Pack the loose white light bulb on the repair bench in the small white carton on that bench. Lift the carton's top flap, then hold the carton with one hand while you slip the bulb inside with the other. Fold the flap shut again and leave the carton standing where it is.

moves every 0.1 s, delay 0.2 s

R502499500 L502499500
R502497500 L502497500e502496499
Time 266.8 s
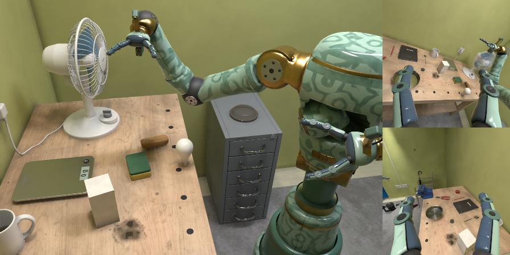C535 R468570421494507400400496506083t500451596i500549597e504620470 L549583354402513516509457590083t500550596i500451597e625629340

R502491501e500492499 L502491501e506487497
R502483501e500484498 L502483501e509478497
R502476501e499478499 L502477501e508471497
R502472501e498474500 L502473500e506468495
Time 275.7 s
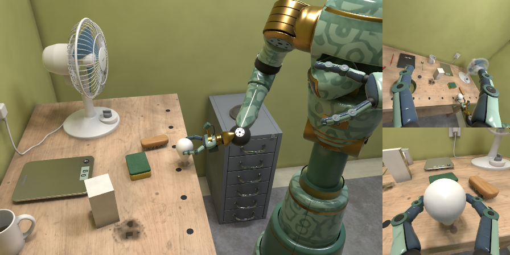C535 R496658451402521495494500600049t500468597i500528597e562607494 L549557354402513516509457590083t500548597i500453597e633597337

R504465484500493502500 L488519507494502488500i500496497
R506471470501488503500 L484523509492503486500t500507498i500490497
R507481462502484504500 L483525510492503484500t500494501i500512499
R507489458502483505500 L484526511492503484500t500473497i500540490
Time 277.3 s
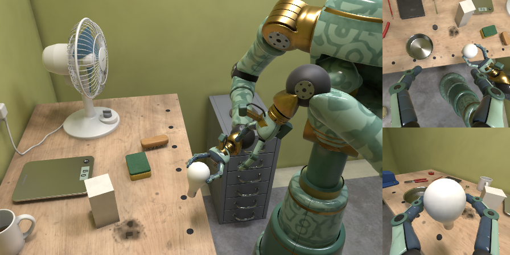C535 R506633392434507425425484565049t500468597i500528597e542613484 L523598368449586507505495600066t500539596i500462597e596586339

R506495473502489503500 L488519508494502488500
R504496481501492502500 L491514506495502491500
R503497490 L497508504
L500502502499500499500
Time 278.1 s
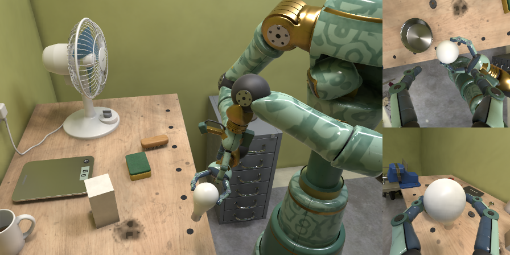C535 R509630374454505412413477544049t500468597i500528597e533616474 L515610373472596496509506599066t500539596i500462597e582583348

hold
R502499500
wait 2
R502499501
hold
L500503500t500495501i500506501
L498511500t500490501i500513501
L495520501t500496500i500504500
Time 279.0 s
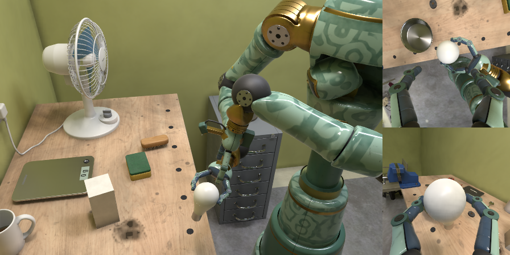C535 R509630374453505412413477544049t500468597i500528597e533616474 L515611373472596496509506599064t500538596i500463597e582583348

L493526501t500502499i500497499
L493525500500501500500e498513510
L496521500
L497516500i500498500
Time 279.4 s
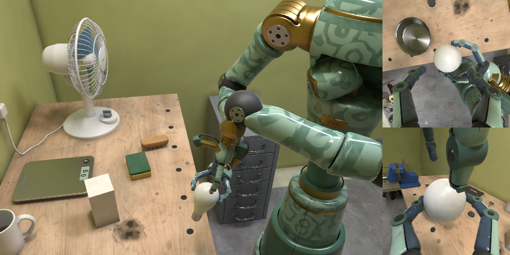C535 R509630374453505412413477544049t500468597i500528597e533616474 L512619373472596496510506599057t500535596i500467597e582586349

L498513500
L499508500
L501503500
hold
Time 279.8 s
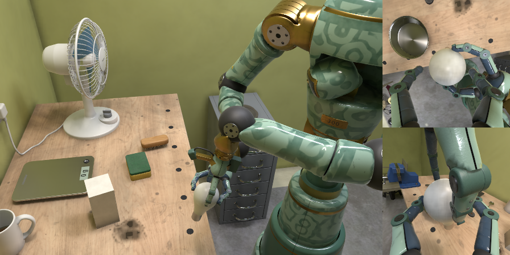C535 R509630374453505412413477544049t500468597i500528597e533616474 L510626373473596497510506599062t500536596i500464597e581589352

Lt500494500i500505500
hold
Li500505500
Li500505500
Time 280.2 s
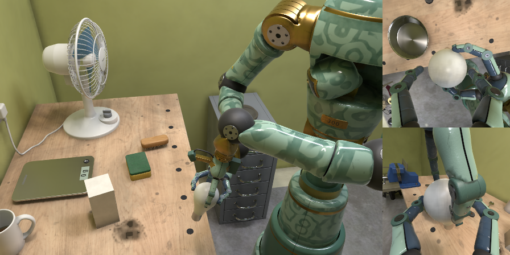C535 R509630374453505412413477544049t500468597i500528597e533616474 L510627373472596497510506599057t500534596i500466597e581590353

Lt500504500i500505500
Li500505500
Li500505500
Lt500499500i500501500
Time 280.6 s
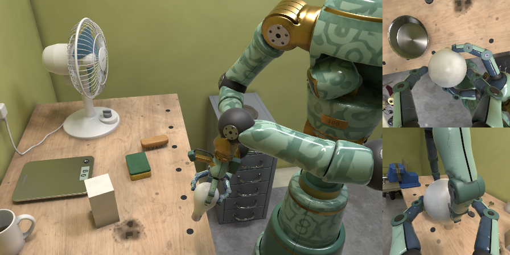C535 R509630374453505412413477544049t500468597i500528597e533616474 L510627373472596497510506599051t500533596i500471597e581590353

Lt500493500i500507499
Lt500488500i500514498
Lt500487499i500518496
hold
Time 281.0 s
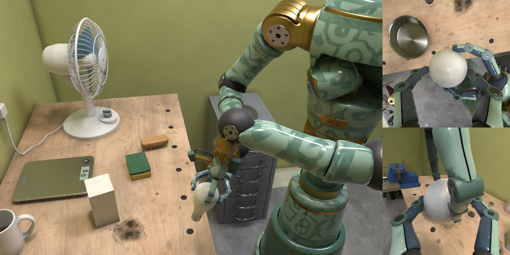C535 R509630374453505412413477544049t500468597i500528597e533616474 L510627373472596497510506599048t500532596i500473596e581590353

Lt500487499i500519496
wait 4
L502499501
hold
hold
Rt500510499i500485498
Rt500503500i500495500
Rt500499500i500501500
Rt500497500i500503500
Rt500495500i500505500
Rt500493500i500510500
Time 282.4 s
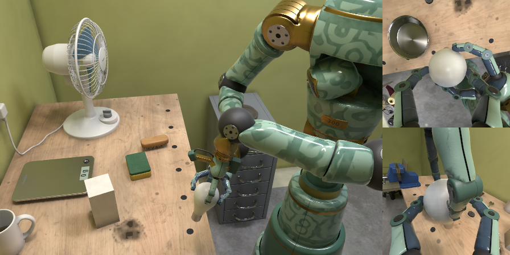C535 R509630374453505412413477544052t500466597i500530597e533616474 L510627373472596497510506599046t500530596i500474596e581590353

Rt500496500i500508500 L502499500
Rt500499500i500505500
Ri500501500
hold
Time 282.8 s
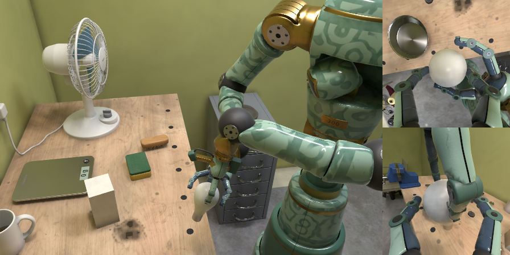C535 R509630374453505412413477544067t500460597i500538597e533616474 L510627373472596497510506599046t500531596i500474596e581590353

R502500501t500496500i500505500
R505499507t500489500i500511500
R509498514
R512498521
R512499527
R500501529500504498500
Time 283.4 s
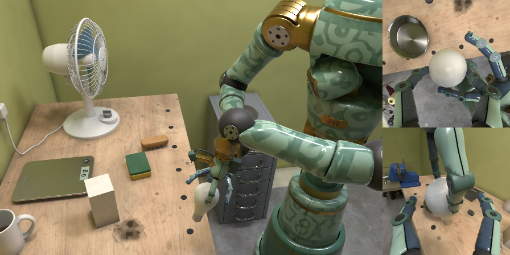C535 R511630377453505412413477544083t500452597i500548597e534615477 L510627373473596497510506599046t500531596i500474596e581590353

R484505528499508496500
R469509524499511494500
R460512520500513493500e493495503
R456512519500514493500e491497499
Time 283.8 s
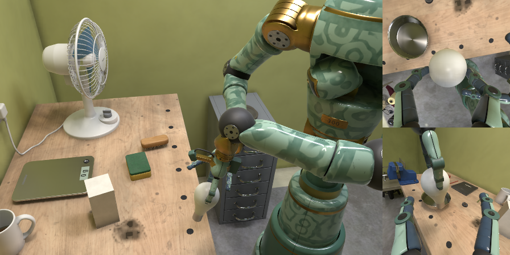C535 R510631388449507414415480549083t500450597i500550597e537610486 L510627373472596497510506599046t500531596i500474596e581590353

R455511518499515494500e492499496
R455511518499515494500e492501494
R455512518500514493500e491501493
R455512518500514493500e490501492
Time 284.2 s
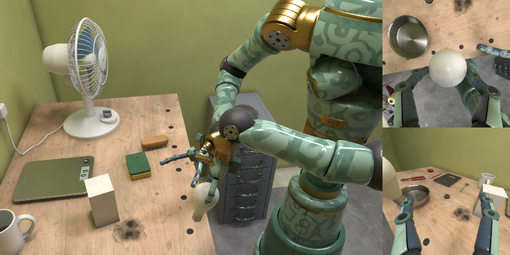C535 R491636397434512426425489566083t500450597i500550597e534608486 L510627373472596497510506599046t500531596i500474596e581590352

R456511518499514493500
R461510516499513494500
R468508513500510495500
R476506510500508496500
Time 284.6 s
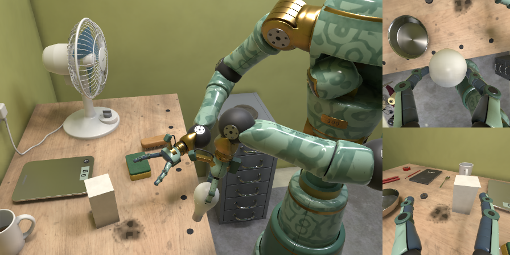C535 R470642405421519441440497580083t500450597i500550597e530609483 L510627373472596497510506599046t500531596i500474596e581590352

R484504507500505497500
R493501504500503499500
R499499501500501500500
hold
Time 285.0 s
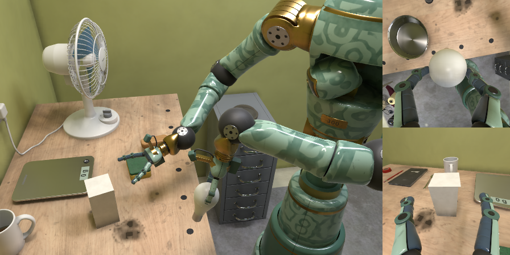C535 R459645410416524451450501587083t500450597i500550597e527609479 L510627373472596497510506599046t500531596i500474596e581590352

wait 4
R502498500
hold
hold
hold
R498504495
R493509489
